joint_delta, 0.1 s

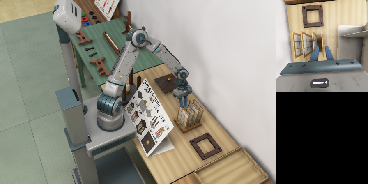R joints -37 44 -48 113 16 35 74, 527 -79 213, 0 -37 -93, -100 -2 1, 22. Torso joints 597. Base. Camera -248 -878 1498, 32 59 -74, 89 -46 2

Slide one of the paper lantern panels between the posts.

R509516515505512481501500 B500500500
